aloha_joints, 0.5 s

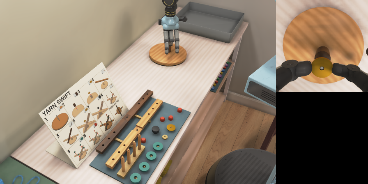R joints 19 55 26 89 -34 42 -122, 804 -40 99, 1 -3 -100, -81 59 -3, 34, tips 0 -30 158, 30 95 176, 0 27 159, -30 95 176. Torso joints 580. Base. Camera -171 1125 1006, 55 -52 -65, -69 -73 -1
[0.339, 0.968, 0.445, 1.560, -0.602, 0.740, -2.127, 0.22, 0.000, -0.030, 0.158, 0.030, 0.095, 0.176, 0.000, 0.027, 0.159, -0.030, 0.095, 0.176, 0.580, 0.000, 0.000, 0.000]

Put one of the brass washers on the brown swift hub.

[0.332, 0.987, 0.436, 1.556, -0.609, 0.724, -2.121, 0.13, 0.000, -0.025, 0.156, 0.030, 0.095, 0.176, 0.000, 0.021, 0.157, -0.030, 0.095, 0.176, 0.580, 0.000, 0.000, 0.000]
